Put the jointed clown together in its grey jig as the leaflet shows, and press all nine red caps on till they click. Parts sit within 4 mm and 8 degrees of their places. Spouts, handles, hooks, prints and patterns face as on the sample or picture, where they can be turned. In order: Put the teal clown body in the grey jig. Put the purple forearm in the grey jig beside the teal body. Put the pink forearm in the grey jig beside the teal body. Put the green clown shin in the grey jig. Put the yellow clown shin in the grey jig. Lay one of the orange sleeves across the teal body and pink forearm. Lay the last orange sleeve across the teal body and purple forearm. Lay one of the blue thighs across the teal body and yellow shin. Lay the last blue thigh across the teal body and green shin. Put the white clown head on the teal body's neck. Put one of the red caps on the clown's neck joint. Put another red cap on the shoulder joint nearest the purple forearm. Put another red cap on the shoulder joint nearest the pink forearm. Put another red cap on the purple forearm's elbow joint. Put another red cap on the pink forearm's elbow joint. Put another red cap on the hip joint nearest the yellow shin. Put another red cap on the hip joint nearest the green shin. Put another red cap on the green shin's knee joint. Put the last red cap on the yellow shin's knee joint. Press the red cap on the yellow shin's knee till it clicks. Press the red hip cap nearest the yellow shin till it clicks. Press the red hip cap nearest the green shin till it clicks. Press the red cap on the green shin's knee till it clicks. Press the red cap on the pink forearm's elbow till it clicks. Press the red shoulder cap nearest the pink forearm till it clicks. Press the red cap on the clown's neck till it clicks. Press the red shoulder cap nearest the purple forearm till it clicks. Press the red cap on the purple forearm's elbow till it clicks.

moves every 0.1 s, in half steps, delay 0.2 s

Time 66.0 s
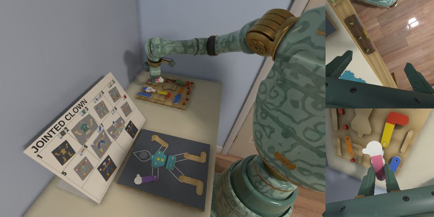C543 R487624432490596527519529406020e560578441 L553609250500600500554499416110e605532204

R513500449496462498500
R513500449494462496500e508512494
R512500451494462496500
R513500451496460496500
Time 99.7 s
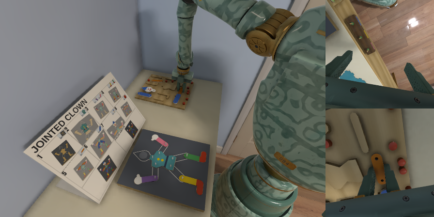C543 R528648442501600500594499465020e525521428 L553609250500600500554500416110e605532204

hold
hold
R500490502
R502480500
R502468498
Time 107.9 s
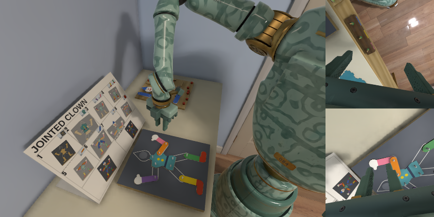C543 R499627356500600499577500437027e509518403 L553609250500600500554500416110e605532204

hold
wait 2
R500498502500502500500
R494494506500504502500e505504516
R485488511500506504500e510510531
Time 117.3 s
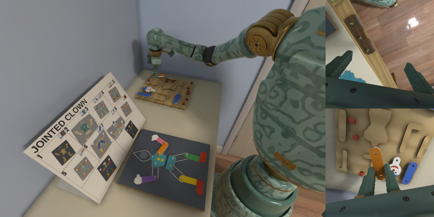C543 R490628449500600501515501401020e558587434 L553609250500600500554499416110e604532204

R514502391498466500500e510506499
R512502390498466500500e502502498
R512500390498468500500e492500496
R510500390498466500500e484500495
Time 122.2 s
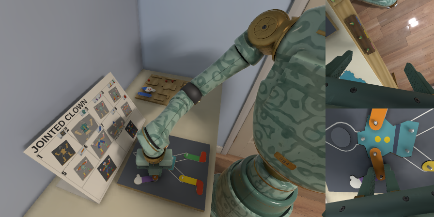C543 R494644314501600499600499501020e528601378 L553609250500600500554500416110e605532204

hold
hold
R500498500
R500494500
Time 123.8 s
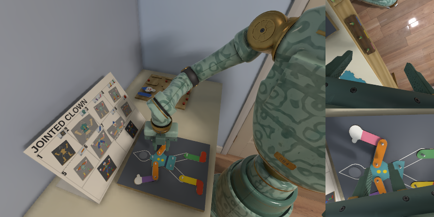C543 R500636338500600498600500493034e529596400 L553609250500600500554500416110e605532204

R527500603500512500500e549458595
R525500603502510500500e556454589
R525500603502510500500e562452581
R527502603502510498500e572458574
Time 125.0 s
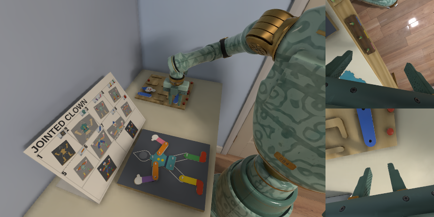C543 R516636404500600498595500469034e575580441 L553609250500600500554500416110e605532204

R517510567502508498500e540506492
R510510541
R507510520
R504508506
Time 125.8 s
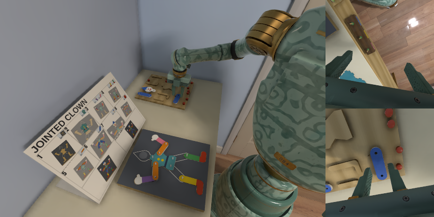C543 R520639422501600499593499464034e590582440 L553609250500600500554500416110e605532204

hold
R500504500
R498510500
R498516500
R500520500
R502520502502498500500
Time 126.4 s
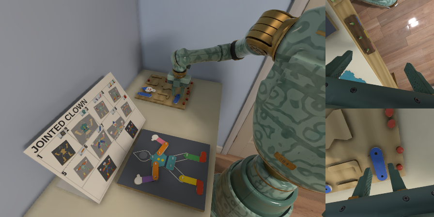C543 R520640421501600500593499464034e589582439 L553609250500600500554500416110e605532204

R502516500
R500512500
R500508500
hold
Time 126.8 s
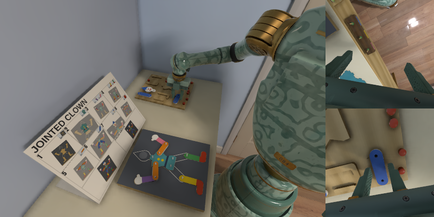C543 R520644421501600500593499464034e590585438 L553609250500600500554500416110e605532204

hold
R500500500500502500497
hold
R500500502500500500497
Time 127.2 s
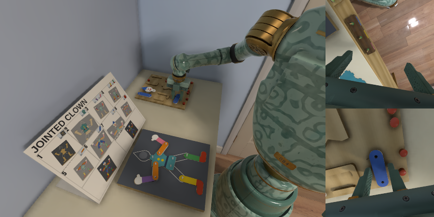C543 R520645421501600500593499464034e590585437 L553609250500600500554500416110e605532204

hold
R502498500500500500497
hold
R500500500500500500497
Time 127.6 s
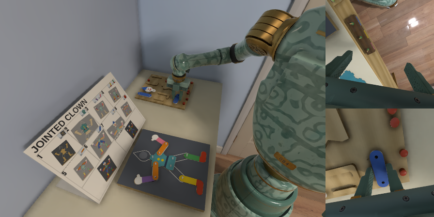C543 R520646422501600500593499464028e590585437 L553609250500600500554500416110e605532204

R500500500
hold
R502498500500500502496
R500498500500500500508
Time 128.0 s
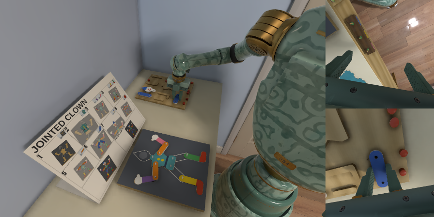C543 R520646421501600500593499464025e590585437 L553609250500600500554500416110e605532204

R500500500500500500500
hold
hold
hold
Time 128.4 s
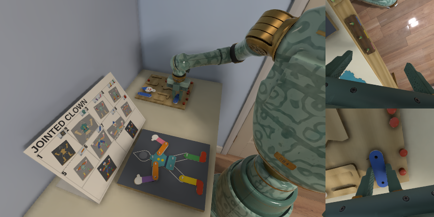C543 R520645421501600500593500464025e590585437 L553609250500600500554500416110e605532204

R500492500
R500486500
R502478500
R502472496500498500500
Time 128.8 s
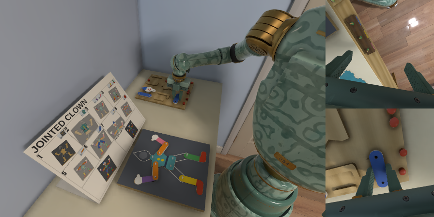C543 R520645421500600500593500464025e590585438 L553609250500600500554500416110e605532204

R501470486500496500500e494488508
R498472470500492500500
R495476446500484500500
R496484424500476500500
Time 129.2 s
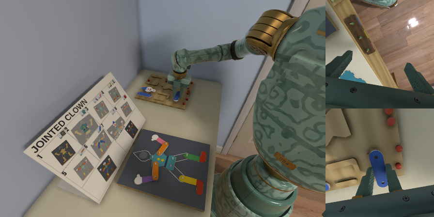C543 R520639419500600500594500466025e589582439 L553609250500600500554499416110e605532204

R495490408498470500500e446500503
R493496398498468500500e432504501
R493500394498468500500e418502496
R493500392498468500500e408502489
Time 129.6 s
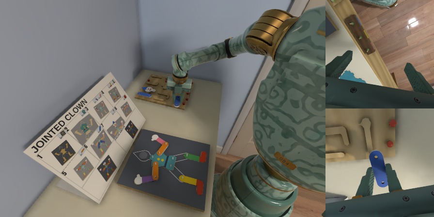C543 R519636403500600500599500484025e581580441 L553609250500600500554499416110e604532204

R493498394498468500500e401502481
R493498396498468500500e397506469
R493498396498468500500e404516455
R493498394498468500500e415532438
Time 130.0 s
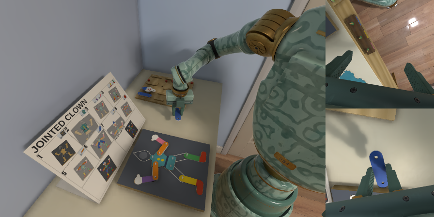C543 R517636380500600501600500508025e561581439 L553609250500600500554499416110e604532204

R493498394498468500500e430548422
R493500394498468498500e440554411
R494500390498468500500e447552403
R491498391498468500500e453546400
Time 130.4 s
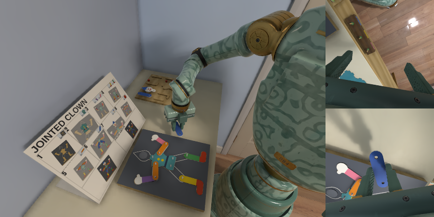C543 R516636358500600501595500531025e543587427 L553609250500600499554499416110e604532204

R493498392498468500500e461538396
R493498394498468500500e467530396
R495500404498470500500e477524403
R496504414498474500500e486522413
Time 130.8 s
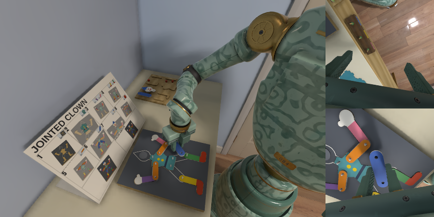C543 R514636334501600500585499553025e532596405 L553609250500600500554499416110e604532204

R497508436498480502500e497516436
R498512460500488502500e506514458
R499512482500494500500
R500512494
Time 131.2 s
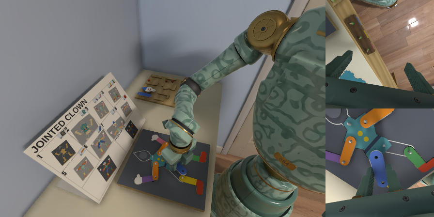C543 R513637318500600500574500567025e529601387 L553609250500600500554499416110e604532204

R500510500
R500506502
hold
hold
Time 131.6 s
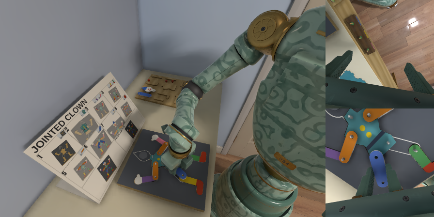C543 R513640316501600500573499568025e530603384 L553609250500600500554500416110e605532204

R502504500
R502506500
R502506500
R500506500
R500508500
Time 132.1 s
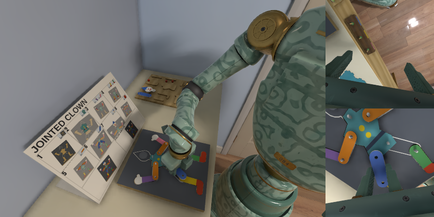C543 R513641316501600500573499568025e531603384 L553609250500600500554500416110e605532204

R502510500
R502510500
R500510500
R500508500
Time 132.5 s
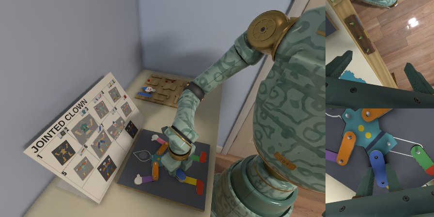C543 R513643316501600500573499568025e532604384 L553609250500600500554500416110e605532204

R502506500
hold
hold
R500500502
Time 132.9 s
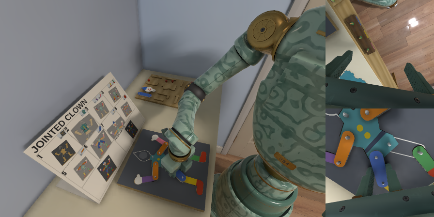C543 R513644316501600500573499568025e533605384 L553609250500600500554500416110e605532204

hold
R500500502500500500510
R500500500500500500507
hold
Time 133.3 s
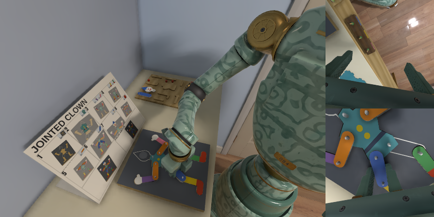C543 R513645316501600500573499568026e533605384 L553609250500600500554500416110e605532204

hold
R502498500
R502488500
R500476502
R500462502
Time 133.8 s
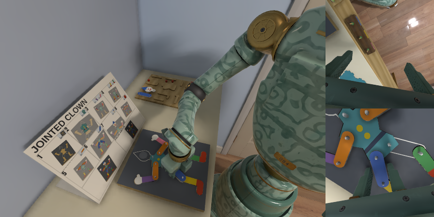C543 R513645316501600500573499568032e533605384 L553609250500600500554500416110e605532204

R500450502
R495444514500498500500e453454522
R491444530500496500500
R481456557500494500500
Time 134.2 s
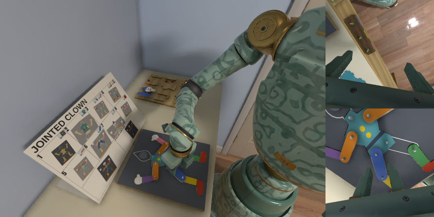C543 R513637316500600500573500568032e528601385 L553609250500600500554500416110e605532204

R474470579500490498500
R467484596500488498500e516478587
R465494604500486500500e532484588
R464498610500486500500e538480588
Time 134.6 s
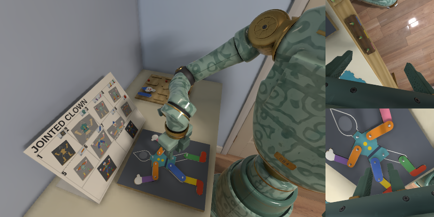C543 R509628328500600500570500572032e522591397 L553609250500600500554500416110e605532204

R462498610500486500500e540476584
R462500610502486500500e542474576
R463500608502486500500e543474566
R463500606502486500500e543478556
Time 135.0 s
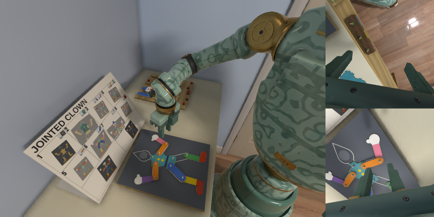C543 R502627350501600499562500578032e530587416 L553609250500600500554500416110e605532204

R462500608500486500500e546486548
R463500608500486500500e544494536
R464500610502488500500e541502524
R464500610502488502500
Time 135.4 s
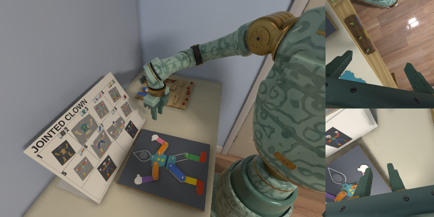C543 R493627373501600499554500584032e540583428 L553609250500600500554500416110e605532204

R464502610502486502500
R462502608502486500500e516510501
R462502608502488500500e504510494
R465508606502488500500e499512490
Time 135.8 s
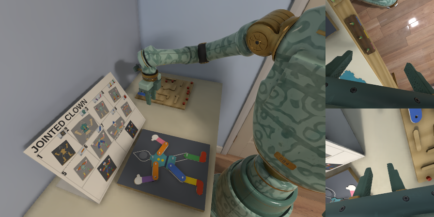C543 R485627397500600499545501589032e548583432 L553609250500600500554500416110e605532204

R467516602502488500500e491514486
R472526587502488500500
R477536567502492500500
R486540541502496500500
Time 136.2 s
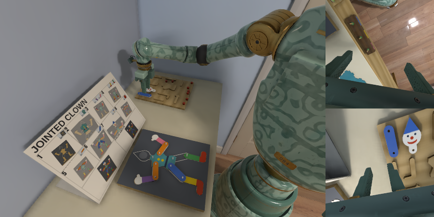C543 R478628420501600499537500593032e548585431 L553609250500600500554500416110e605532204

R493538520
R498532506
R500522500
R502512498
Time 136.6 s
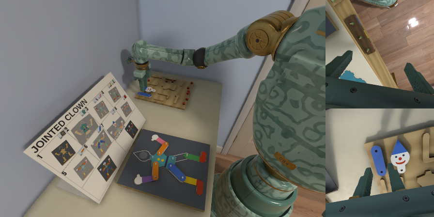C543 R474636430501600500533500595032e545588427 L553609250500600500554500416110e605532204

hold
hold
hold
R502504498500498502500
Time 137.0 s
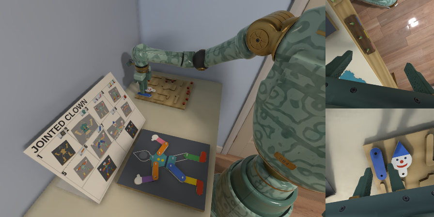C543 R474639430501600500533500595032e545589426 L553609250500600500554500416110e605532204

R502510498
R502516498
R500520498
R500520498
R500516500
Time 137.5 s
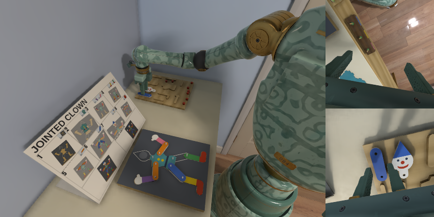C543 R474641430500600500532500595032e546590426 L553609250500600500554500416110e605532204

R500512500
R500508500
hold
R502500500
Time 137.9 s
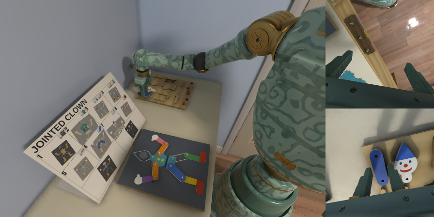C543 R474645429500600500532500595032e546591425 L553609250500600500554500416110e605532204

R502500500500500502497
hold
R500498500500500500497
hold
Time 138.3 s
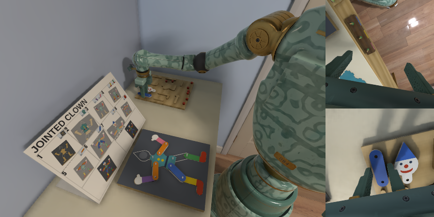C543 R474646429499600500532500595029e546592425 L553609250500600500554500416110e605532204

R500498500500500500497
hold
hold
hold
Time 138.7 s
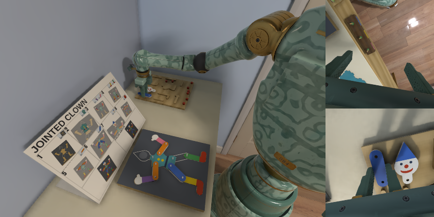C543 R474645429499600500532500595025e546592425 L553609250500600500554499416110e605532204

R502492500
R502484500e500500500
R500472500e498496502
R502466498
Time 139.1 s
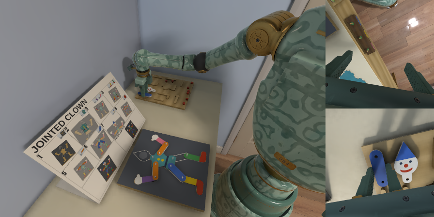C543 R474644429499600500532500595025e547591425 L553609250500600500554499416110e605532204

R509462488
R517462475
R530468453
R543480432500498498500
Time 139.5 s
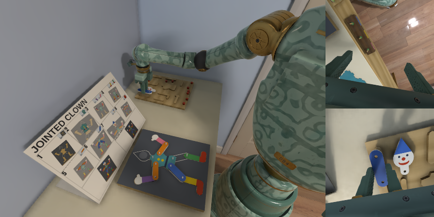C543 R475637428499600500532500595025e547590426 L553609250500600500554499416110e605532204

R552490417500496498500e532510508
R555498409500494500500
R555502405498492500500
R555502403498490498500e514502503
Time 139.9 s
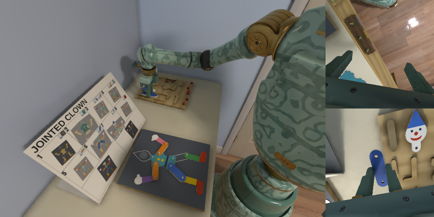C543 R484633413499600501530499595025e553591429 L553609250500600500554499416110e604532204

R555500403498490498500e504502500
R551500402498488498500e494502496
R549502400498484498500e484502491
R545500398498482498500e475502487
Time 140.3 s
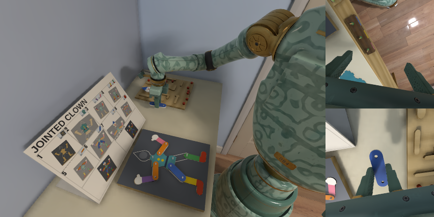C543 R496633393499600501523499597025e557592430 L553609250500600500554499416110e604532204

R543500398498482500500e465506478
R539500398498480500500e459510470
R537502398498478498500e454516460
R537500394496476498500e453520446
